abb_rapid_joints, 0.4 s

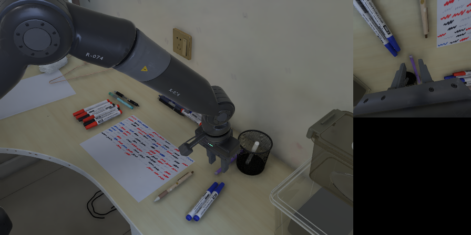R joints 72 46 7 88 -1 37 -26, 330 -619 791, 13 -12 -98, 65 76 0, 34. Camera -282 -557 1457, 77 7 -64, 8 -100 0
MoveAbsJ [71.9,46.5,7.1,88.1,-1.3,36.6,-25.6], vmax, fine, tool0;
g_MoveTo 34.0;

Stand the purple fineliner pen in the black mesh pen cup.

MoveAbsJ [71.5,48.8,6.8,87.5,-1.4,34.8,-25.6], vmax, fine, tool0;
